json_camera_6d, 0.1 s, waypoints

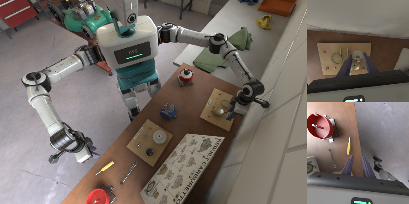R -302 262 712, 7 50 86, -58 -68 45, 32. L 456 76 823, 8 51 86, -40 80 -44, 45. Base. Camera 864, -7 -51 -86
{"right": {"position": [-0.302, 0.262, 0.712], "rotation": [-0.813, 0.530, -0.240, -0.577, -0.682, 0.450], "gripper": 0.032}, "left": {"position": [0.456, 0.076, 0.823], "rotation": [0.913, 0.309, -0.266, -0.400, 0.803, -0.441], "gripper": 0.045}, "base": [0.000, 0.000, 0.000]}

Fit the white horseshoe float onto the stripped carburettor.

{"right": {"position": [-0.302, 0.262, 0.712], "rotation": [-0.805, 0.543, -0.238, -0.587, -0.673, 0.450], "gripper": 0.032}, "left": {"position": [0.405, 0.055, 0.803], "rotation": [0.921, 0.295, -0.255, -0.382, 0.811, -0.443], "gripper": 0.043}, "base": [0.000, 0.000, 0.000]}
